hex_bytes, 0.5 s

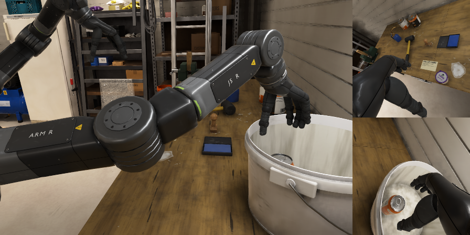R 244 255 582, -1 100 -1, 87 1 49, 89, tips 15 -5 124, 21 99 126, 4 99 126, -13 99 122, -27 97 106. L -238 111 892, 0 100 0, -82 0 -57, 96, tips 15 12 123, 21 -106 124, 4 -106 125, -13 -107 122, -28 -104 102. Camera 469, -1 36 93, 100 4 0

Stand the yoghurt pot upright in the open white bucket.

C8E56B62B84980687B13F8008008008008008008008008008008008008008008003FB6D870C800800800000800800800800800800800800800800800800800800800
